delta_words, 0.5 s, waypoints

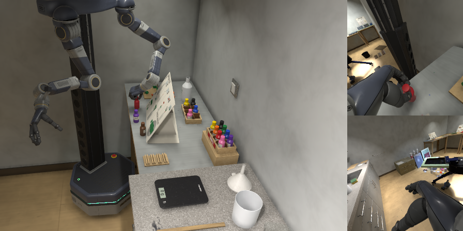R -513 827 1079, 65 64 -41, -53 0 -85, 96, tips 15 -12 123, 21 106 124, 4 106 125, -13 107 122, -28 104 102. L -190 986 1743, 2 94 34, 100 0 -5, 15, tips 15 -31 124, 24 -60 126, 7 -62 125, -10 -40 62, -21 -39 56. Base. Camera 1067, 3 54 84, 100 -6 0

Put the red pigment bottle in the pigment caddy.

R right 0 tipaway 0t500500500 L right 2 up 21 near 1 ccw 1 close 15t501485496i499507498m499508497r500499495l500499496 B500500500
